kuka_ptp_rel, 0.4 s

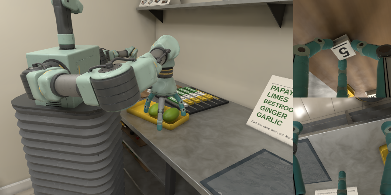R joints 99 31 -83 110 -120 121 129, 440 -109 187, 0 0 -100, 0 100 0, 142, tips 0 -82 147, 71 41 147, -71 41 147. L joints 113 114 -104 62 -138 112 -39, 79 800 32, 0 0 -100, 65 76 0, 39, tips 0 27 145, 24 -13 146, -24 -13 146. Torso joints 348. Base. Camera 523 -796 523, -19 91 -36, 98 20 0

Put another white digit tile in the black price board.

R: PTP_REL {A1 -0.03, A2 0.01, A3 -0.02, A4 -0.04, A5 -0.01, A6 -0.02, A7 -0.05}
L: PTP_REL {A1 -7.33, A2 -0.14, A3 10.60, A4 12.82, A5 -3.25, A6 10.48, A7 11.98}
L: GRIP(23.7)
